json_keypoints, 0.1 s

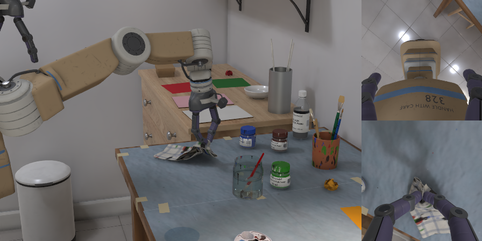R 578 -432 836, 14 -4 -99, -93 34 -14, 0, tips 0 -7 147, 0 9 147. L 283 -25 1089, 0 0 -100, 0 -100 0, 126, tips 0 75 146, 0 -74 147. Camera -699 -1101 1359, 82 48 -31, 50 -86 -1
{"right": {"points": [561.5, -427.1, 955.0, 587.3, -435.6, 837.7, 568.8, -428.7, 834.9], "thumb": [0.0, -7.2, 146.6], "index": [0.0, 8.5, 147.0]}, "left": {"points": [283.1, -24.9, 1209.4, 282.9, -97.6, 1089.2, 282.8, 48.5, 1089.6], "thumb": [0.0, 74.6, 146.0], "index": [0.0, -74.1, 146.5]}}

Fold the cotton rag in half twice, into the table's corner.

{"right": {"points": [568.2, -427.3, 963.1, 596.0, -436.4, 846.2, 577.5, -429.7, 843.0], "thumb": [0.0, 6.2, 140.4], "index": [0.0, -9.9, 138.1]}, "left": {"points": [283.1, -24.5, 1209.4, 282.8, -97.3, 1089.2, 282.7, 48.8, 1089.5]}}
